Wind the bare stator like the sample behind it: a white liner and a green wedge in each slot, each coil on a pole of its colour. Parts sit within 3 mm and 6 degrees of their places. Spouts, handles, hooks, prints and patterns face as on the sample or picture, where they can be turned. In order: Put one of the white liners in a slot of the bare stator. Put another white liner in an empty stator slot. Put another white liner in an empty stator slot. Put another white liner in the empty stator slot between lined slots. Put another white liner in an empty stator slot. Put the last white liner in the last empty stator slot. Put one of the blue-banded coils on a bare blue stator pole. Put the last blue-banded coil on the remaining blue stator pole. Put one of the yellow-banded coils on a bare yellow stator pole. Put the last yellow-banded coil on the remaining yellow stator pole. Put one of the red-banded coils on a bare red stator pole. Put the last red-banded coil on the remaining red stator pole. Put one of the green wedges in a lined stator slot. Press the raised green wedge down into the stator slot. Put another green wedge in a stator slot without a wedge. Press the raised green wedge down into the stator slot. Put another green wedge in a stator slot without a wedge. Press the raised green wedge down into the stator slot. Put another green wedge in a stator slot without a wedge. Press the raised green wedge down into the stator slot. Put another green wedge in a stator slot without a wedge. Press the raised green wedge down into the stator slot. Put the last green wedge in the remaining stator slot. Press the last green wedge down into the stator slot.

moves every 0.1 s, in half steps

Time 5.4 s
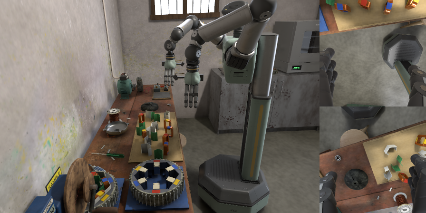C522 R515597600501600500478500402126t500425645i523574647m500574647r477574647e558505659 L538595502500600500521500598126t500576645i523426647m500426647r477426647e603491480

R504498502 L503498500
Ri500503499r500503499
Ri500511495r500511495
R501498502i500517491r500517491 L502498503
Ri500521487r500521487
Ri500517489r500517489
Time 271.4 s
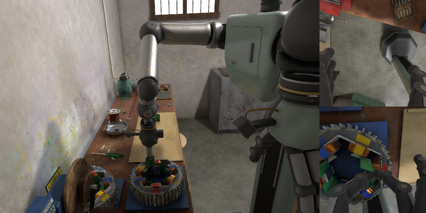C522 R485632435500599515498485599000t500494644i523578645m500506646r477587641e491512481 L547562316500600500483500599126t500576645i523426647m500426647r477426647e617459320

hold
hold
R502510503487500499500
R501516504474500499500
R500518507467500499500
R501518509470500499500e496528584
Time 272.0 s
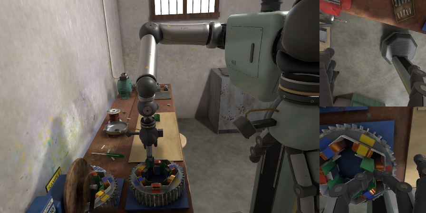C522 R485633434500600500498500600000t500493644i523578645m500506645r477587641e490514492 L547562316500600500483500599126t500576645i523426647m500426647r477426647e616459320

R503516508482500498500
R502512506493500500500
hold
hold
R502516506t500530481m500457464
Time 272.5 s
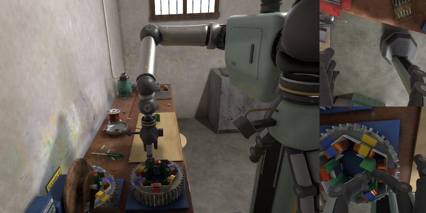C522 R485634435500600492498508600000t500492644i523578645m500505645r477587641e489516499 L547562316500600500483500599126t500576645i523426647m500426647r477426647e617460321

R504524509
R504528509
R503528508e498532504
R503522508
hold
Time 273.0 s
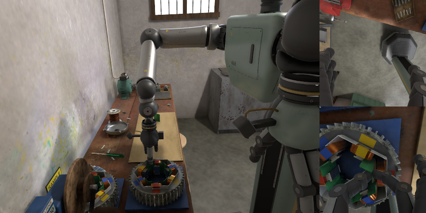C522 R485638435500600492498508600000t500492644i523578645m500505645r477587641e489520500 L547562316500600500483500599126t500576645i523426647m500426647r477426647e617460321

hold
R502504503t500524486m500465475
R501498502t500509496m500486494
R501496502t500499500m500499500
Rm500500499
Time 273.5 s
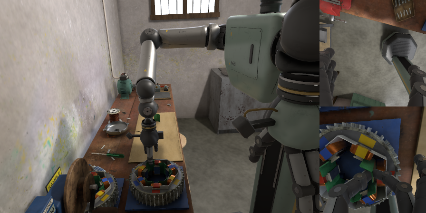C522 R485638435500600492498508600000t500491645i523578645m500506646r477587641e489520500 L547562316500600500483500599126t500576645i523426647m500426647r477426647e617460321

R503498500t500500499m500500499
R503496500500502500500t500500499m500500499
R503486500500512500500t500499499m500500499
R504476502500524500500
R514474502504530499500
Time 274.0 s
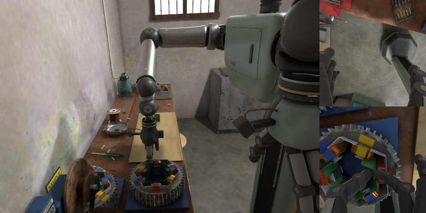C522 R485636435499600492504508600001t500489644i523578645m500508645r477587641e489519501 L547562316500600500483500599126t500576645i523426647m500426647r477426647e617460321

R522476504507538500500i500502499r500501499
R518484502504564499500t500499501i500513493m500502501r500508494
R508494501502592499500i500516491m500503502r500509494
R502500503500606500500t500498501i500516490m500503502r500511492
R501500504500610500500i500513491r500509493e501526504
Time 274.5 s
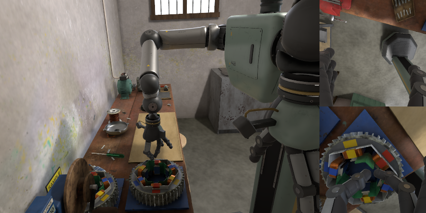C522 R489632435497600497569504573004t500488645i523592637m500510646r477596635e489522501 L547562316500600500483500599126t500576645i523426647m500426647r477426647e617460321

R501500504500610500500i500509493
R501500502498602501500i500506495m500501500r500504496
R503504500498564501500i500503497
R504510502500524500500i500502498
R501514504
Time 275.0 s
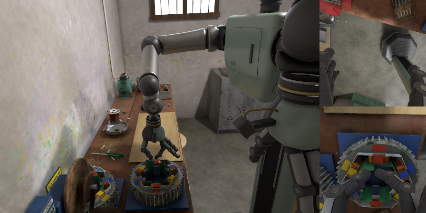C522 R489633435496600499599504511006t500487645i523601630m500511646r477599632e490528501 L547562316500600500483500599126t500576645i523426647m500426647r477426647e617460321

R499516506r500502498
R500520507
R504528509
R503536510t500496502r500502498
R503536508t500495503r500505496
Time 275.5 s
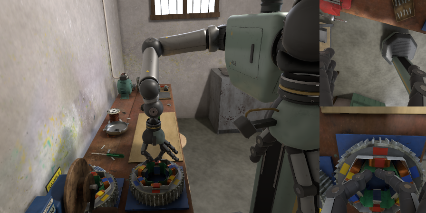C522 R488637436495600499599505510003t500490643i523602629m500511646r477597634e490531501 L547562316500600500483500599126t500576645i523426647m500426647r477426647e617460321

R503526505
Rt500493504
R506518505
Rt500491505r500502498
R506516505t500488505m500503500
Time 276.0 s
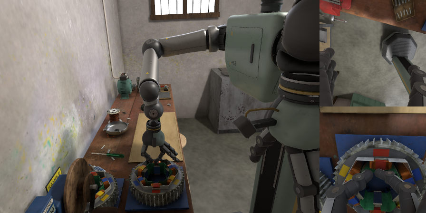C522 R488638436494600499599506510003t500491643i523602629m500511646r477601631e490531501 L547562316500600500483500599126t500576645i523426647m500426647r477426647e616460320

R502510503t500484505m500505500e500500493
R501502502t500483505r500503498e499492491
R498498501t500482505e499496496
R500494503t500484504r500502498
R500484503
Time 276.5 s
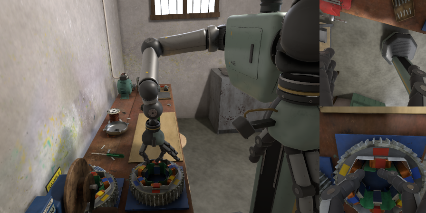C522 R488637436496600500599504510024t500474648i523602629m500516646r477603629e490530501 L547562316500600500483500599126t500576645i523426647m500426647r477426647e617460320

R502472506t500501499
R503460522500496500500t500508497
R504456544500492497500t500510497
R502466575500488497500
R502482599500484497500
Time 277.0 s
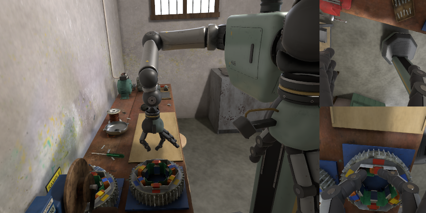C522 R488628448497600500598503517017t500481645i523602629m500516646r477603629e491524511 L547562316500600500483500599126t500576645i523426647m500426647r477426647e617459321

R503492611499480496500
R504496613501480494500e529482595
R505498614502480496500e537482594
R504500613502480496500e543484587
R503500614502480496500e549488586
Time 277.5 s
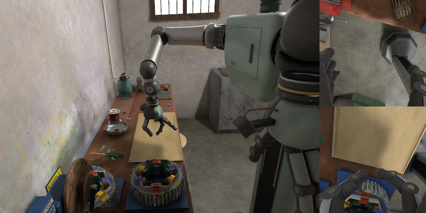C522 R489628478501600500593499536016t500482645i523602629m500516646r477603629e500519538 L547562316500600500483500599126t500576645i523426647m500426647r477426647e617460321

R504500613502480496500
R504500613502482496500
R504500613502482496500
R504498613502480496500
R505498614502480496500
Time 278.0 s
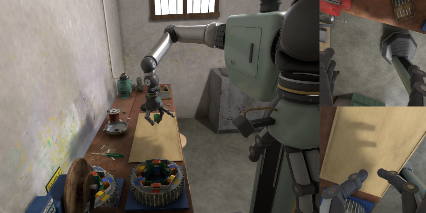C522 R489627509504600502585495552016t500482645i523602629m500516646r477603629e517518560 L547562316500600500483500599126t500576645i523426647m500426647r477426647e617459320

R504500613503480498500
R503500611503480498500
R504498613505480497500
R506498611505480497500
R505498610503480498500
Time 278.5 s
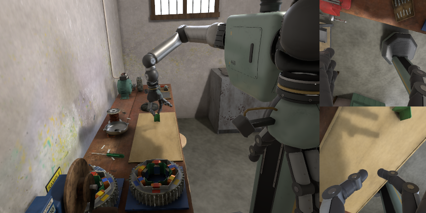C522 R490627537506600505575492566016t500482645i523602629m500516646r477603629e535519572 L547562316500600500483500599126t500576645i523426647m500426647r477426647e617459320

R505500610503480498500
R503502608503480498500
R504506605503480498500
R505518593503482498500
R503530576503486498500
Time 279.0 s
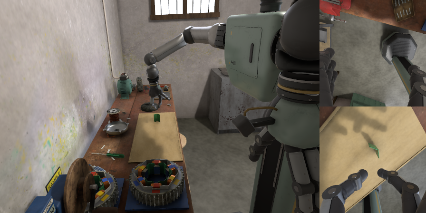C522 R490630566507599508562489578016t500482645i523602629m500516646r477603629e546522577 L547562317500600500483500599126t500576645i523426647m500426647r477426647e616459320

R502538550504490499500
R503540525503492500500
R503532508e491514494
R503522500e495516496
R502510499e494504499
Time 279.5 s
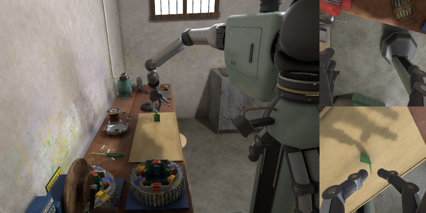C522 R490639573508599510557487581016t500482645i523602629m500516646r477603629e544525576 L547562316500600500483500599126t500576645i523426647m500426647r477426647e616459320

Re496500498
hold
hold
R504512499
R504526499
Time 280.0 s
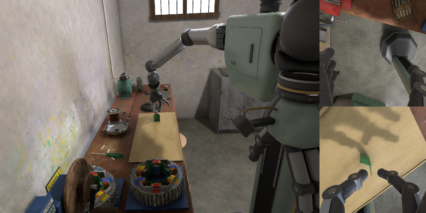C522 R491642573507599510557487581016t500482645i523602629m500516646r477603629e543525576 L547562316500600500483500599126t500576645i523426647m500426647r477426647e616460320

R503528498502500499500
R503522498
R502512499
hold
hold
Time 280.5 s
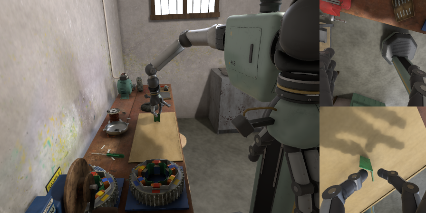C522 R491646573508599511557486581016t500482645i523602629m500516646r477603629e540526575 L547562316500600500483500599126t500576645i523426647m500426647r477426647e616460320

hold
hold
hold
R500498497
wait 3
Rt500504500m500497500
Rt500505500m500495500
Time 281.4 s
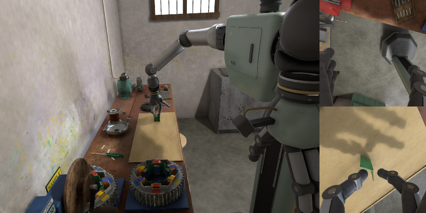C522 R490646572508599511557486581016t500482645i523602629m500516646r477603629e540526575 L547562316500600500483500599126t500576645i523426647m500426647r477426647e616460320

Rt500505500
Rt500505500m500495500
Rt500505500m500495500
Rt500505500m500495500
Rt500505500m500495500
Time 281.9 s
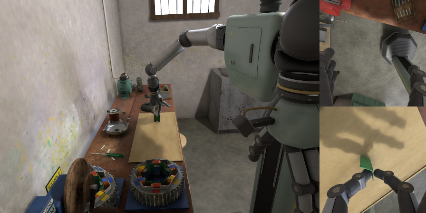C522 R490646573508599511557486581001t500489645i523602629m500509647r477603629e540526575 L547562316500600500483500599126t500576645i523426647m500426647r477426647e616460320

Rt500501500m500499500
Rt500512494i500498502m500481490r500497503
Rt500523486i500494505m500465475r500494505
R502498499t500531478m500456462r500494505
Ri500494505m500457464r500494505
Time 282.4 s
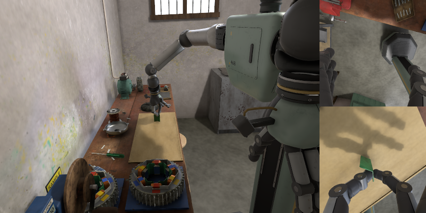C522 R491646573508599511557486581000t500493644i523598633m500506645r477598633e540526575 L547562316500600500483500599126t500576645i523426647m500426647r477426647e616460320

Ri500494505r500494505
Rt500529480i500493505r500494505
Rt500529481i500493505r500493505
hold
Ri500494503
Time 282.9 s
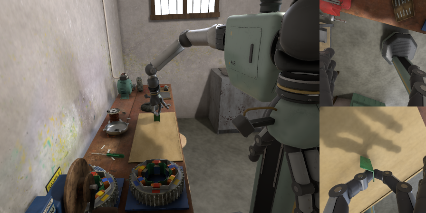C522 R490646572508599511557486581000t500493643i523590639m500506645r477591639e540526575 L547562316500600500483500599126t500576645i523426647m500426647r477426647e616460320

R502494499r500498501
R502486499i500496502r500497502
R503472500i500495503
R504460499i500494503r500497502
R503444498i500495502r500499500
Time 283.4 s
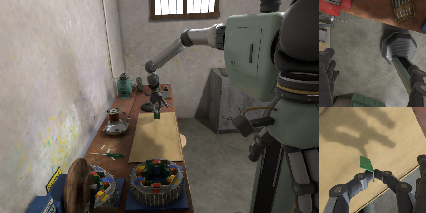C522 R491642572508599511557486581000t500493643i523583643m500506645r477587641e543525576 L547562316500600500483500599126t500576645i523426647m500426647r477426647e616460320

R502430499
R500424483500494500500i500498501
R497426455500482500500r500497501
R495438427500472500500r500495502
R493462407502466499500
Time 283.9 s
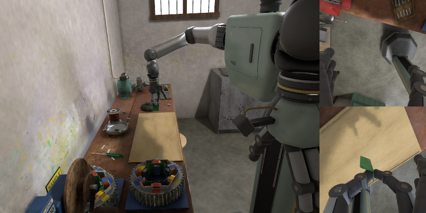C522 R490623566506599512549487586000t500493643i523578645m500506645r477584642e548522578 L547562317500600500483500599126t500576645i523426647m500426647r477426647e616460320

R492482395502466499500r500495502
R491494391500466500500e443490479
R491498391499466498500e437488471
R491498391499466498500e430490464
R492500393500466500500e428494458
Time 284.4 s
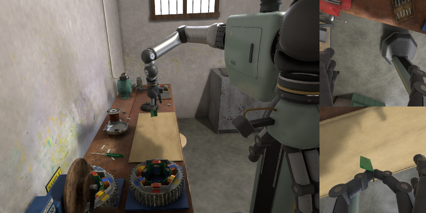C522 R487620535502599514516486598000t500493643i523578645m500506645r477578645e533520571 L547562316500600500483500599126t500576645i523426647m500426647r477426647e616459320

R491500391500466500500e424494449
R492498393500466500500e424482441 Le497502500
R493498390497466500500e424478434
R490498394497466500500
R492498393500466500500
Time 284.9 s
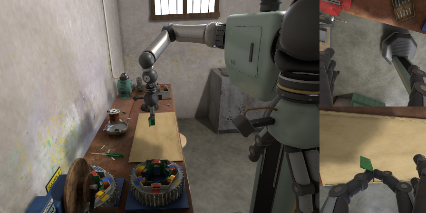C522 R484620505498599514484486598000t500493643i523578645m500506645r477578645e512516554 L547562316500600500483500599126t500576645i523426647m500426647r477426647e616459320

R492498393500466500500e432480411
R492498393500466500500e436478400
R490498394498466501500e446488401
R492498393498466501500
R492498393498466501500
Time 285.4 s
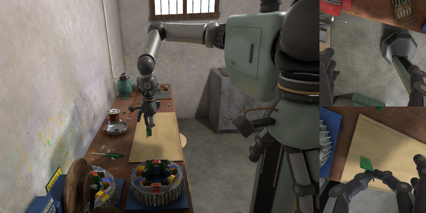C522 R482620478494599513456486589000t500493643i523578645m500506645r477578645e496513529 L547562316500600500483500599126t500576645i523426647m500426647r477426647e617459320

R493500394500466500500
R492498395500466500500
R492498395500466500500
R493498397498468501500
R492500400498468501500
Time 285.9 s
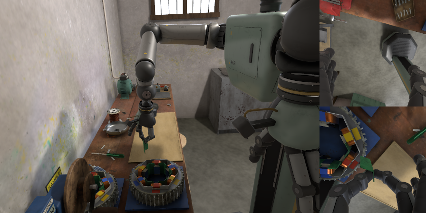C522 R479620445490599510428486568000t500493643i523578645m500506645r477578645e490514502 L547562316500600500483500599126t500576645i523426647m500426647r477426647e617459320

R491502405500470500500
R494506416500472500500
R497514434498478501500
R498522452498486501500
R497522472498494501500
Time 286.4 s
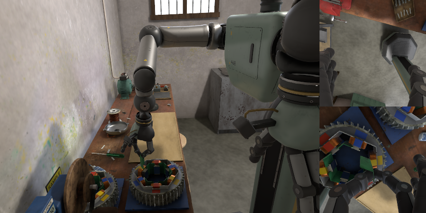C522 R477623425488599508415486551000t500493643i523578645m500506645r477578645e490517483 L547562316500600500483500599126t500576645i523426647m500426647r477426647e617459320

R499520488
R501514502
R501506504
hold
hold
hold
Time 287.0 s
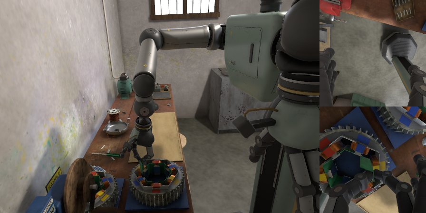C522 R477627422487599507414486549000t500493643i523578645m500506645r477578645e490519481 L547562316500600500483500599126t500576645i523426647m500426647r477426647e617459320

hold
R503498505
hold
R501498504
Rt500528481m500456463
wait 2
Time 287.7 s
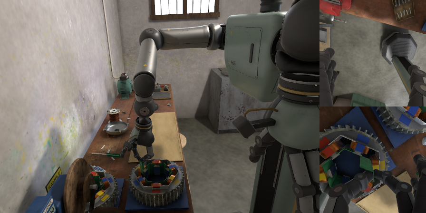C522 R477627423487599507414486550000t500493643i523578645m500506645r477578645e490519481 L547562316500600500483500599126t500576645i523426647m500426647r477426647e617459320

R502504503
R501510504
R501512504
R501512502500498500500
R503510500
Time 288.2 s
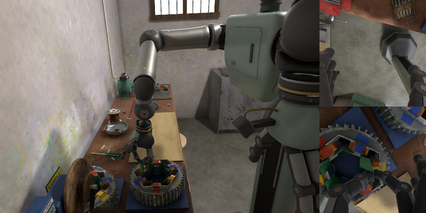C522 R477630423488599507414486549000t500493643i523578645m500506645r477578645e490521481 L547562316500600500483500599126t500576645i523426647m500426647r477426647e617459320

R501510502500500500500
R502508503
R502508503
R502506503
R502506503
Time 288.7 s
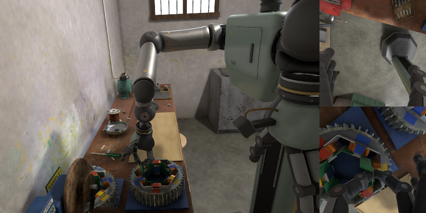C522 R477632423487599507414485549000t500493643i523578645m500506645r477578645e491522481 L547562316500600500483500599126t500576645i523426647m500426647r477426647e617459320

R502506503
hold
hold
R501508504495500489500
R499514506487500478500
R499518508484500474500
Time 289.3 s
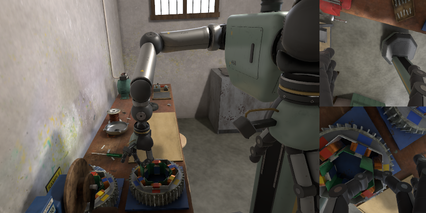C522 R477632423492600505413491549000t500493643i523578645m500506645r477578645e490523484 L547562316500600500483500599126t500576645i523426647m500426647r477426647e617459320

R499518508484500474500
R499516506490500483500
Rm500458465
hold
hold
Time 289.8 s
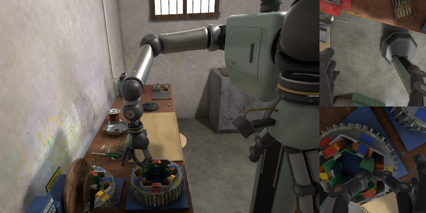C522 R476634423506600496413508549000t500493643i523578645m500505645r477578645e490525489 L547562316500600500483500599126t500576645i523426647m500426647r477426647e616459320

R507518503
R508526501
R507530500
R506530501
hold
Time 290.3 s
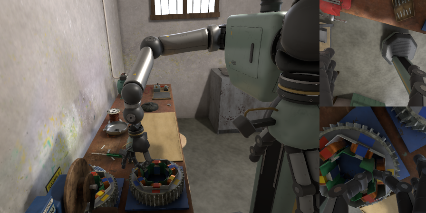C522 R476637423506600496413507550000t500493643i523578645m500505644r477578645e490528488 L547562316500600500483500599126t500576645i523426647m500426647r477426647e616459320

hold
hold
R504504502t500523487m500466476
R503498500t500508496m500487494
R501496502t500499500m500499500
Rm500500499
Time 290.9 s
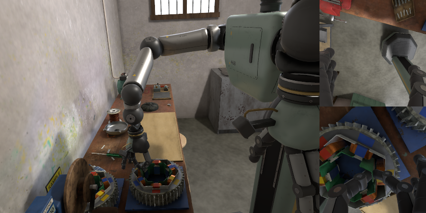C522 R476638423507600496413508549000t500491644i523578645m500506645r477578645e490528488 L547562316500600500483500599126t500576645i523426647m500426647r477426647e617459320

Rm500500499
R503496500500502500500t500500499m500500499
R503486500500514500500
R502476503500526500500m500499500
R508474514502530503500
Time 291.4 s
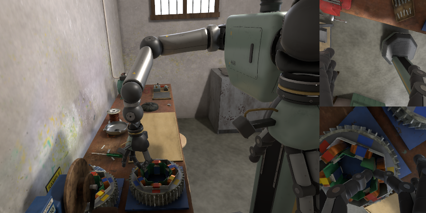C522 R476635423507600496419508558000t500490643i523578645m500508645r477578645e490527489 L547562316500600500483500599126t500576645i523426647m500426647r477426647e617459320

R511476522505536507500
R508486519505562504500t500499501i500512493m500502501r500511494
R504494509501592502500t500498501i500517490m500503501r500514492
R502500503500606500500t500497501i500517489m500503501r500518490
R501500502500610500500i500513491r500514491
